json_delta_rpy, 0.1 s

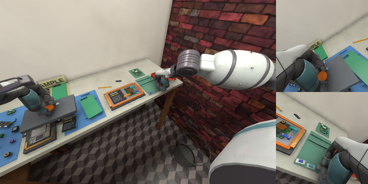R 564 -404 12, 0 0 -100, 99 -14 0, 0, tips 24 45 133, 28 68 136, 9 54 85. L 629 143 118, 2 -3 -100, -100 0 -2, 28, tips 21 -35 154, 34 -83 155, 9 -83 154. Base. Camera 248 -44 428, 60 -38 -70, -53 -85 0

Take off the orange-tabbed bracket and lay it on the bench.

{"right": {"position": {"x": 0.1, "y": -0.9, "z": -3.0}}, "left": {"grip": 0.10}}
